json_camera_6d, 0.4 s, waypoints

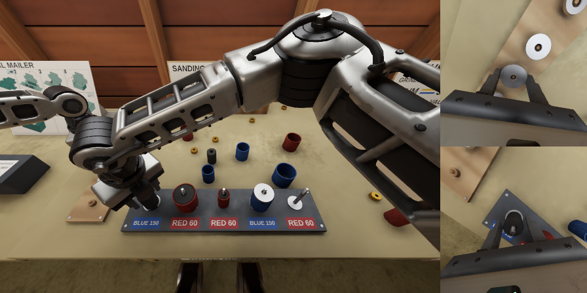R -187 122 369, -12 60 79, 62 -58 53, 50. L -351 41 487, 0 69 73, 92 -28 26, 54. Base. Head 0 47. Camera 1258, 0 -68 -73
{"right": {"position": [-0.187, 0.122, 0.369], "rotation": [-0.776, -0.554, 0.302, 0.619, -0.577, 0.533], "gripper": 0.050}, "left": {"position": [-0.351, 0.041, 0.487], "rotation": [-0.381, -0.671, 0.636, 0.924, -0.279, 0.260], "gripper": 0.054}, "base": [0.000, 0.000, 0.000], "head": [0.000, 0.820]}

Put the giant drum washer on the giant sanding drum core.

{"right": {"position": [-0.151, 0.062, 0.341], "rotation": [-0.705, -0.625, 0.335, 0.697, -0.525, 0.487], "gripper": 0.053}, "left": {"position": [-0.351, 0.039, 0.486], "rotation": [-0.382, -0.671, 0.636, 0.924, -0.279, 0.260], "gripper": 0.052}, "base": [0.000, 0.000, 0.000], "head": [0.000, 0.820]}
